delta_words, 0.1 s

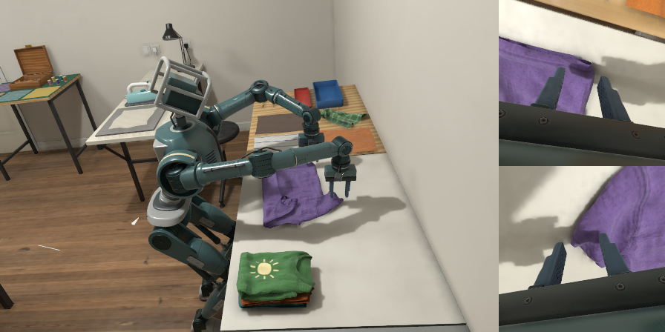R 219 907 1224, -6 100 1, -100 -6 6, 46. L 149 909 1513, -8 100 0, 100 8 -5, 46. Base. Camera 950, -7 51 86, 99 14 0

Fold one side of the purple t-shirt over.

R right 5 down 15 tipaway 0 L right 2 down 16 near 1 tipaway 0 B500500500
